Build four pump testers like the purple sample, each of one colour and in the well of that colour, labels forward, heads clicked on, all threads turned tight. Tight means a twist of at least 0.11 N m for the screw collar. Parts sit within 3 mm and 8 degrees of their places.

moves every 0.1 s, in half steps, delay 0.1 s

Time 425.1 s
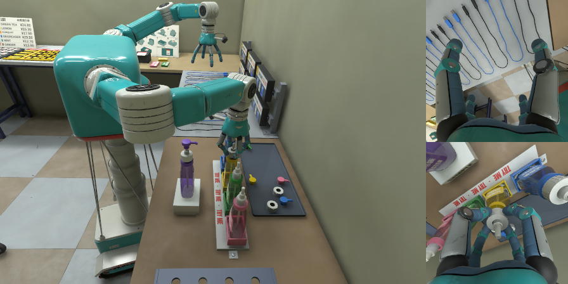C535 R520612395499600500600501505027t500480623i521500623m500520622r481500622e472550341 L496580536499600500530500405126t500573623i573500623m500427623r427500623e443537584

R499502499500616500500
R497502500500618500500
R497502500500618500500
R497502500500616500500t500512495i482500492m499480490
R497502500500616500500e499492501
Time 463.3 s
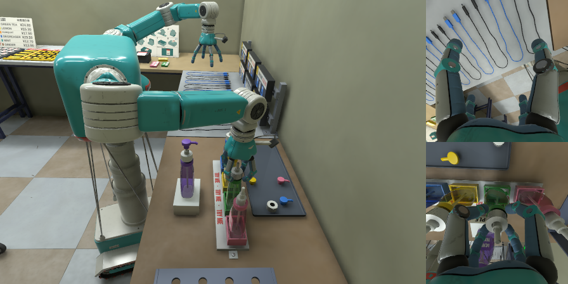C535 R521613371499600500440499420041t500473623i527500623m500527623r473500623e460548335 L496580536499600500530500405126t500573623i573500623m500427623r427500623e443537584

R497496500500414500500
R499496499500400500500
R499498499500396500500
R499498499500394500500
R497496500500392500500
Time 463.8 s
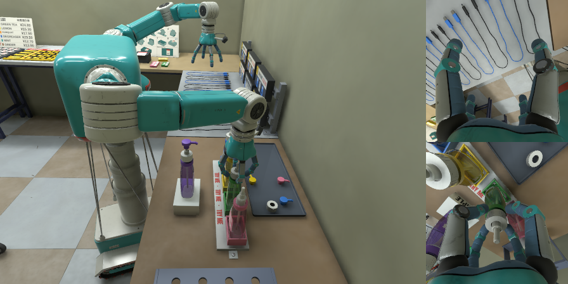C535 R521613371499600500527500404041t500473623i527500623m500527623r473500623e460548335 L496580536499600500530500405126t500573623i573500623m500427623r427500623e443537584

R499496501500392500500
R500498500500394500500
R499498499501394501500
R499496499501394501500
R497496500500394500500
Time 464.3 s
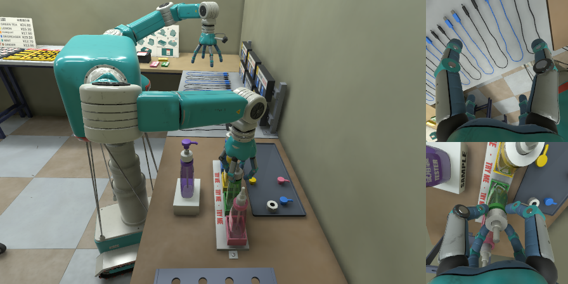C535 R521613371499600500596501471041t500473623i527500623m500527623r473500623e460548335 L496580536499600500530500405126t500573623i573500623m500427623r427500623e443537584

R499498501500392500500
R500498500500394500500e503494503
R499498499500394500500
R497494500501392499500
R497498500500392500500
